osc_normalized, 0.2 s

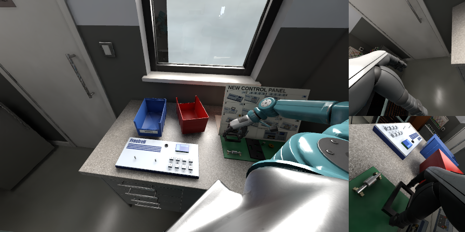R 246 -555 54, 0 0 -100, 68 73 0, 51, tips 15 1 125, 15 91 126, 7 43 69. L 419 320 352, 0 0 -100, -100 0 0, 96, tips 15 12 123, 21 -106 124, 4 -106 125. Base. Head -37 41. Camera 105 -51 564, 60 -45 -66, -60 -80 0

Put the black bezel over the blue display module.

[0.056, 0.227, 0.123, 0.000, 0.000, -0.007, 0.24, 0.000, 0.000, 0.000, 0.000, 0.000, 0.000, -0.003, 0.000, -0.013, 0.000, 0.000, 0.000, 0.000, 0.000, 0.000, -1.00, 0.000, 0.000, 0.000, 0.000, 0.000, 0.000, 0.000, 0.000, 0.000, 0.000, 0.000, 0.000, 0.000, 0.000]
